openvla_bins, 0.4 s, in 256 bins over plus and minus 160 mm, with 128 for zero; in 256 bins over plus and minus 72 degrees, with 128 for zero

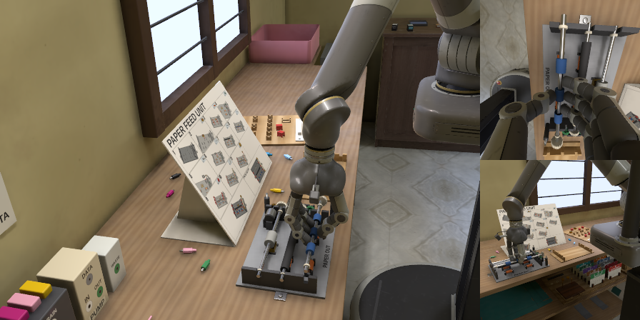R 162 149 1014, 2 88 47, -96 -11 24, 12, tips 0 -19 175, 30 11 178, 0 16 178, -30 11 178. Base. Camera 686, -6 -88 -46

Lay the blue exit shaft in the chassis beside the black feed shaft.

128 132 130 128 128 128 0 128 128 128 128 128 128 128 128 128 128 128 128 128 128 128
